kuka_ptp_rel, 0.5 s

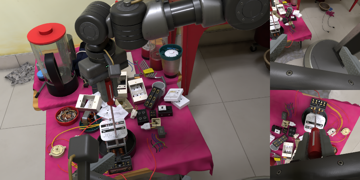R joints 4 0 3 85 18 -89 37, 433 -299 283, 0 0 -100, 84 54 0, 20. L joints 59 28 -103 84 -37 33 -154, 369 46 428, -45 -74 -49, -87 50 5, 110. Torso joints 773. Camera 371 296 808, -1 -75 -66, -99 8 -9

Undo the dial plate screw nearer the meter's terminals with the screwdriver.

R: PTP_REL {A1 -0.48, A2 0.97, A3 6.96, A4 0.43, A5 -30.48, A6 -0.10, A7 -40.28}
R: GRIP(0.0)
